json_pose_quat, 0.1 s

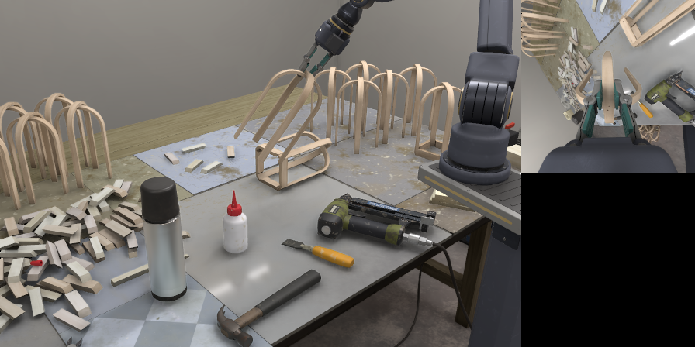R 595 87 367, 33 47 -82, -32 -77 -56, 17. Camera -546 820 736, 80 -42 -44, -47 -88 -1
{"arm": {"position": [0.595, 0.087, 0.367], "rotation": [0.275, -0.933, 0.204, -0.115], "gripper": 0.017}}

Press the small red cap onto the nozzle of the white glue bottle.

{"arm": {"position": [0.591, 0.143, 0.363], "rotation": [0.315, -0.921, 0.195, -0.121], "gripper": 0.000}}
